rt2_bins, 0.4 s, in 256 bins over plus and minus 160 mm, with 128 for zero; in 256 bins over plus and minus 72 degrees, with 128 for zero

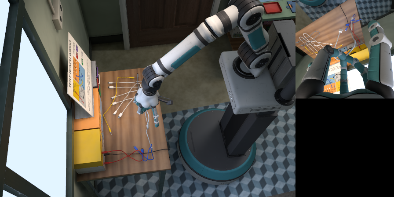R 583 164 1180, 15 5 -99, 97 20 16, 0, tips 0 -7 134, 89 -29 145, 5 4 134, -6 3 134, -100 -32 140. Base. Camera 628 781 2360, -5 -49 -87, -99 11 0

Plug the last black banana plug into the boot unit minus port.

0 134 89 129 126 128 127 253 128 128 128 128 128 128 128 128 128 128 128 128 128 128 128 128 128 128
